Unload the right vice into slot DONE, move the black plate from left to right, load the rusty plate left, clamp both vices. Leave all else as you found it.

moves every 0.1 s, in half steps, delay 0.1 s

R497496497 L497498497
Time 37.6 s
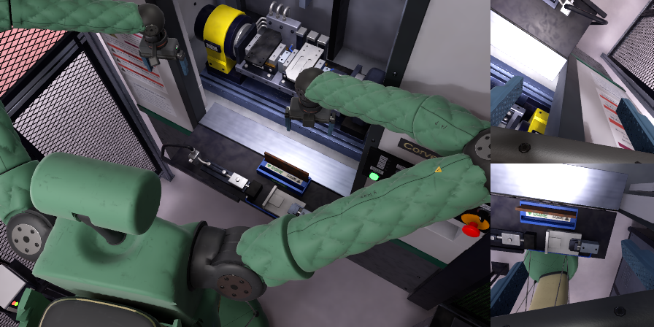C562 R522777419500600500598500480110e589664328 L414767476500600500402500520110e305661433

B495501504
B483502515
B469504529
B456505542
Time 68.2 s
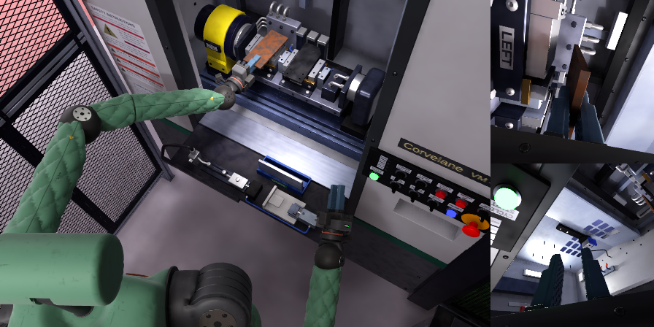C562 R545800383520466592443572539022e499843214 L484810525557502582501400502008e355753418

R590496417515522532500e416524505 L495522539504488499500
R589496426514522531500e422528521 L496524517
R581496435511520528500e437530532 L496520504
R562496452507516520500e456530534 L496518498504500496500
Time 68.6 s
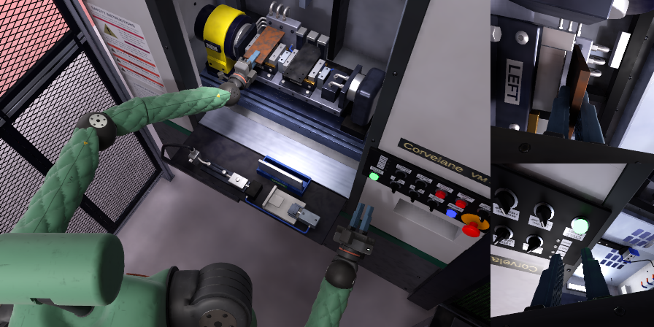C562 R564800367541464584436554555022e483845211 L483816533551502586501400502008e364759416

R538496471505510514500 L497510497
R516496488
R504498496
R499498499500502500500 L499498496
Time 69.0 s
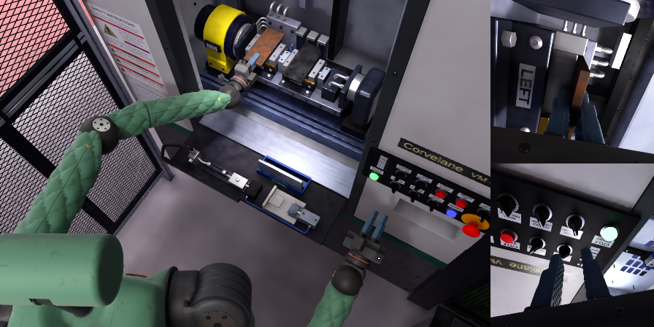C562 R571800361549466580435547560022e476848214 L483819533551500586500400500008e365763415

R499498499
hold
hold
hold
R499498501
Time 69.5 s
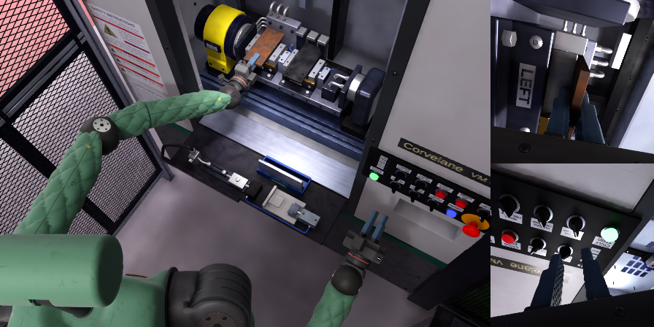C562 R571800361550466580435547560022e475849215 L483819533550500586500400500008e366763415

hold
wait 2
L499498496500500500520
hold
hold
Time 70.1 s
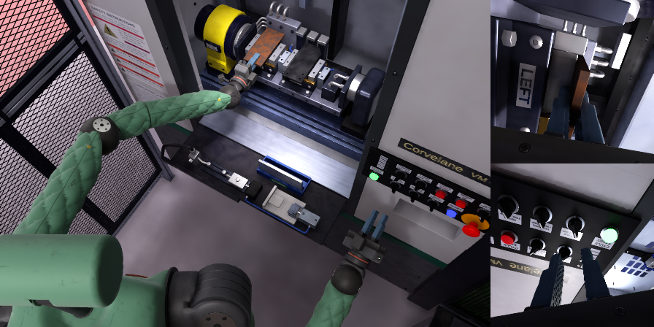C562 R571800362550466580435547560022e476849216 L483819533550500586500400500008e366763415

hold
hold
hold
R499494499 L493494493
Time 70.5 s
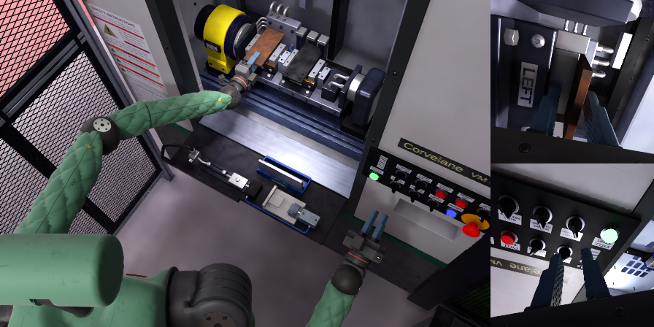C562 R571800362550466580435547560022e475849216 L483819533550500586500400500028e366763415

R503494503497500503500 L488494481
R507492510491500505500 L478494463
R510488518484500509500 L467494439
R513484523479500513500e520530555 L455486420e426478513
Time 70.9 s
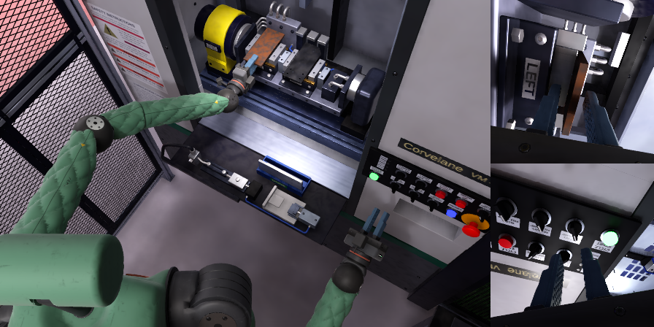C562 R572800364550471581434548558022e477850217 L480819528550500586500400500028e361762416

R514484528474500516500e519538575 L458474408e426468510
R517484533474500516500e531538582 L463464404501500499540e430464509
R519486534476500516500e545530578 L466462405501502499540e437466505
R524488532482502513500e550524571 L467462406501502501540e440468502
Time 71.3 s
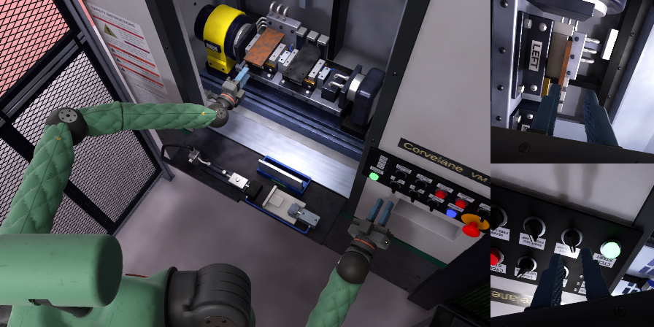C562 R576797370552491585429550549022e481855228 L472814509550500587500400500029e344755418

R522492534490502507500e543518563 L465462407500500500539e445472501
R518494529494500503500e532514554 L470466419e456478499
R513496523e523512544 L478474442e472486498
R510496518500500500500e517510533 L486482464
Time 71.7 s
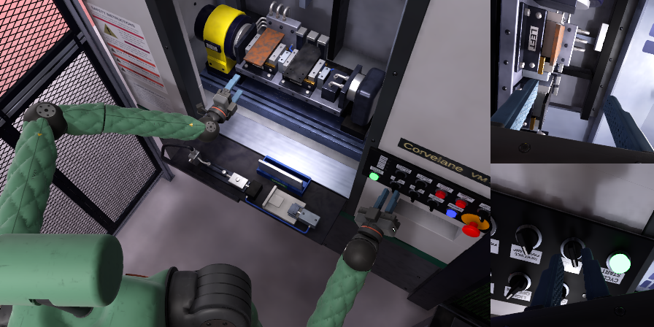C562 R581796377553500585426550546022e490859239 L466808492550500586500400500077e331748419

Re510506520 L494490481
L497494494
R497496497
R497496497500500500478
hold
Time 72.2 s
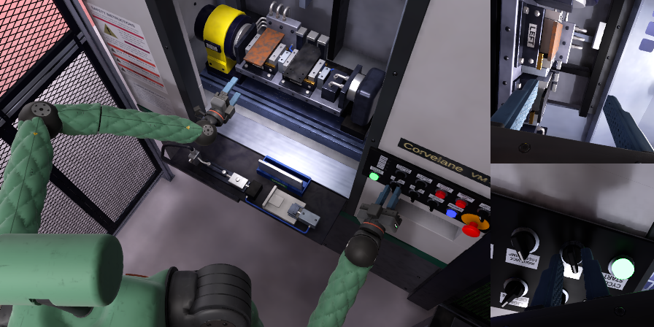C562 R582796379553500585427550546022e492859242 L465807489550500586500400500077e328746419

hold
hold
hold
hold
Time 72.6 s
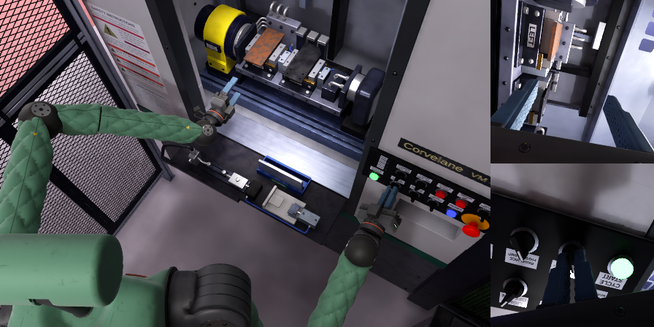C562 R582796379553500585426550546007e491859242 L464807489550500586500400500077e328746419

hold
hold
R499496499518500529500
R499496499538500560500e443536586
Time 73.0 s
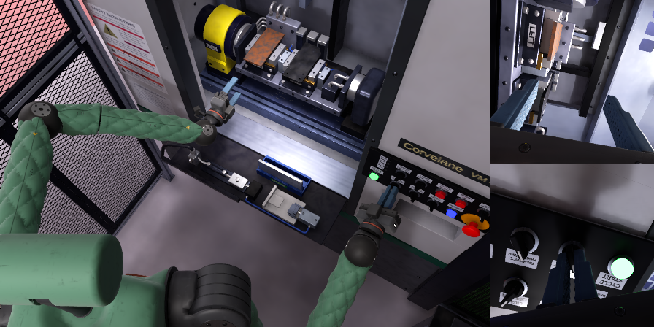C562 R582796379553500585426548546007e491860243 L465806489550500586500400500077e328746419

R499496499549500579500
R499496499552500582500e418540630
R499496499542500567500
R500496497531500550500e432520625
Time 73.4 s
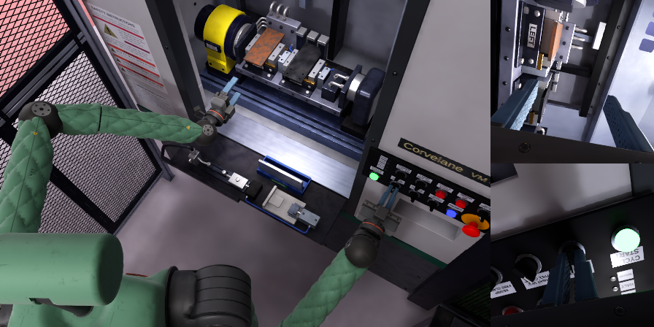C562 R582796379553500585416485553007e476867262 L465807489550500586500400500077e328746419

R500496497525500537500e424514646
R499494499524500535500e418504673
R499496499520500531515e429494663
R499496499513500518500
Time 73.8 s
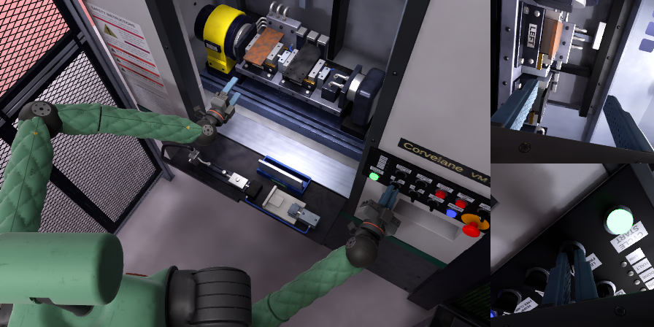C562 R582796379553500585425454547007e461870290 L465807489550500586500400500077e328746419

R499494499
hold
R499498496499500499500e495498518
R493498493496500493500e488498519
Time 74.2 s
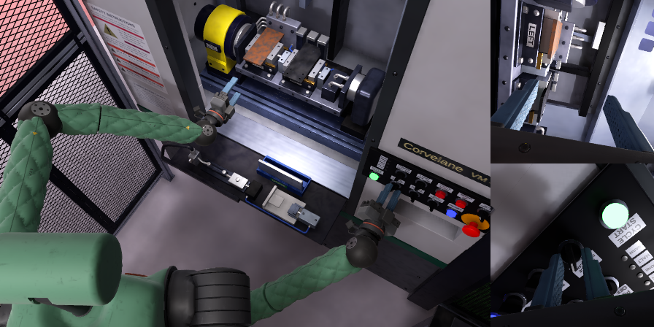C562 R582796379553500585427449545022e456869301 L465806488550500586500400500077e328746419

R488496487492500488500e482498513
R484496474487500479500e483500496
R486496467483500472500
R496496469483500469500
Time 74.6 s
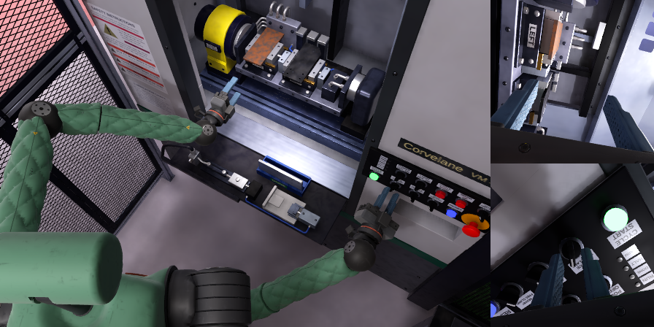C562 R580796376553500585422461549022e453869301 L464807489550500586500400500077e328746419

R509496474482500468500
R517498480479500468500
R519498483479500468500
R521496484481500466500
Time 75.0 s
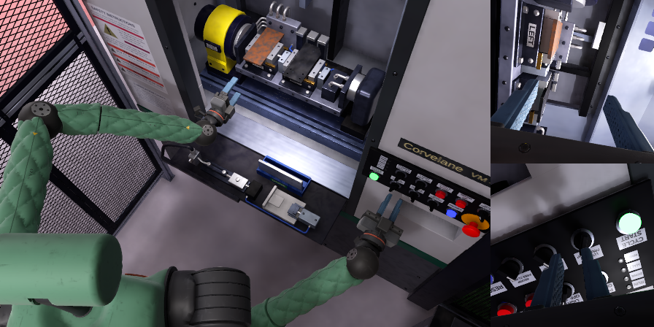C562 R582796371553500585416487553022e458870288 L465806489550500586500400500077e328746419

R521496484481500466500
R519496483481500466500
R521496484479500468500
R523496487479500468500
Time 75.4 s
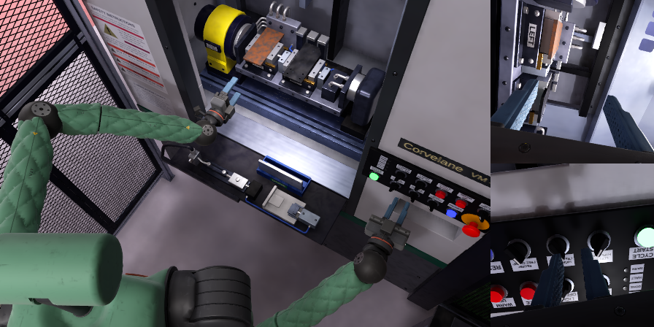C562 R587796368553500585416515552022e466870275 L465807489550500586500400500077e328746419

R523496496480500469500e549490450
R522498510482500468500e550490463
R520498520483500472500
R516496521487500479500
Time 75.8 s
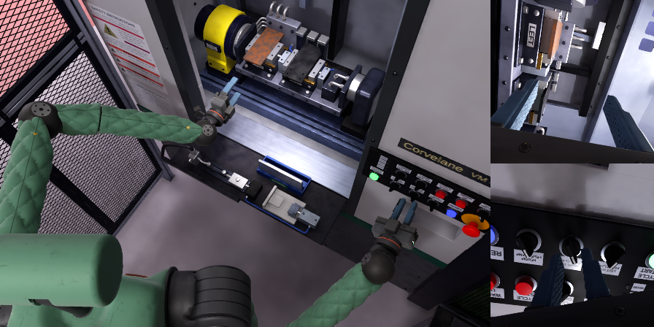C562 R592796369553500585423541548022e476867263 L465806489550500586500400500077e328746419

R508496515492500485500
R503496506
hold
R497496497500500500478
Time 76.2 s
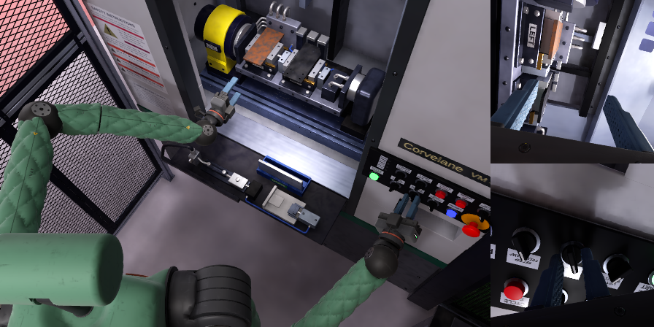C562 R594796372553499585427550546022e482867262 L465807489550500586500400500077e328746419

hold
hold
hold
R500496497501500501500
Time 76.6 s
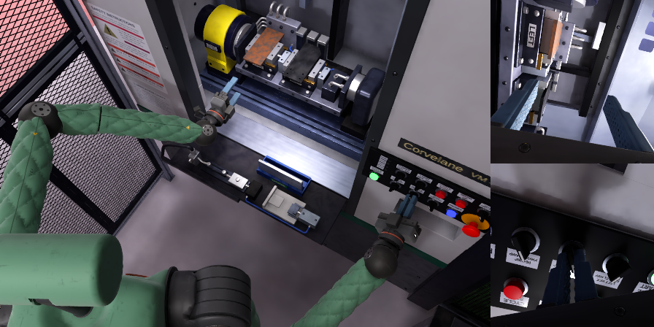C562 R594796372553500585427550546007e481867262 L465806489550500586500400500077e328746419

R500496497513500521500
R500496497531500550500
R499496499546500572500e452518623
R499496499552500582500
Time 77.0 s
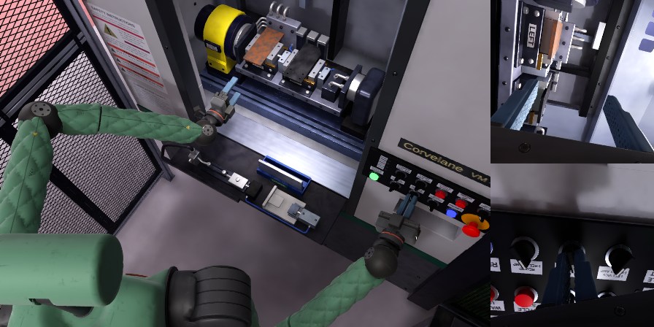C562 R594796372553500585418525552007e477868270 L465807489550500586500400500077e328746419

R499496499555500588500
R499496499555500588515
R499496499539500562500
R499496499518500529500
